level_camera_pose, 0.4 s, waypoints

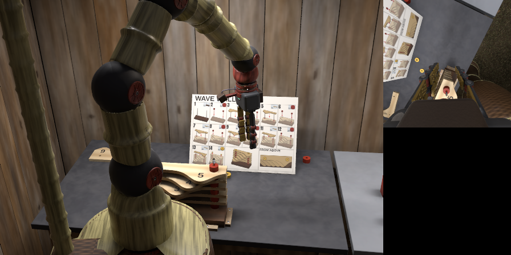R 156 734 1294, 6 100 2, 26 0 -97, 46. Camera 1015, -2 47 88, 100 4 0
R539683574506600502526500403046

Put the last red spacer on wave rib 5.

R567685586513599511565500424049
